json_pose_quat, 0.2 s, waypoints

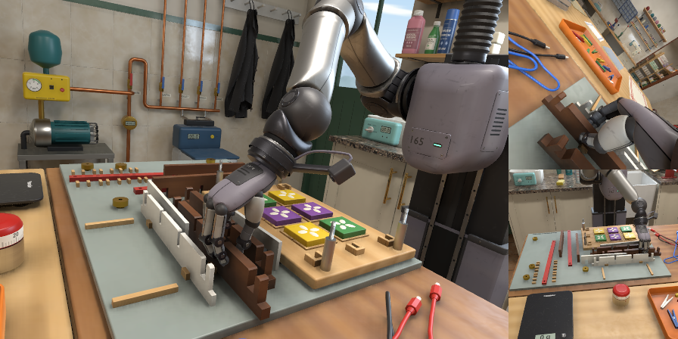R 598 52 49, 0 0 -100, 100 0 0, 8, tips 12 29 105, 18 50 105, 6 48 106, -9 34 55. Base. Camera 802 381 261, -55 -80 -25, -84 54 12
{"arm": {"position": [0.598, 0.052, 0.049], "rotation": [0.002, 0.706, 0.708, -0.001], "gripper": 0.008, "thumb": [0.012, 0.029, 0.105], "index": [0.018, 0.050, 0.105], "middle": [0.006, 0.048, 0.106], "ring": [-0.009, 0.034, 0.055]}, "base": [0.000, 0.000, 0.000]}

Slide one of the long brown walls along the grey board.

{"arm": {"position": [0.598, 0.069, 0.049], "rotation": [0.003, 0.706, 0.708, 0.000], "gripper": 0.000, "thumb": [0.010, 0.036, 0.104], "middle": [0.003, 0.045, 0.105]}}
